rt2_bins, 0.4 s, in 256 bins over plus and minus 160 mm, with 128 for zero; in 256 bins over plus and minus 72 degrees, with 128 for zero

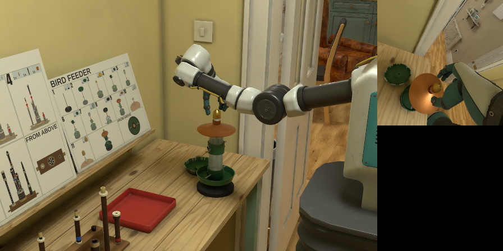R 576 -424 1068, 0 0 -100, -38 -93 0, 52, tips 15 13 124, 24 80 125, 6 80 125, -10 40 65, -21 39 59. Base. Camera -52 1034 1623, 42 -83 -36, -89 -45 0

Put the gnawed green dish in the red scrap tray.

0 126 118 172 125 124 154 116 128 128 128 128 128 128 128 128 128 128 128 128 128 128 128 128 128 128
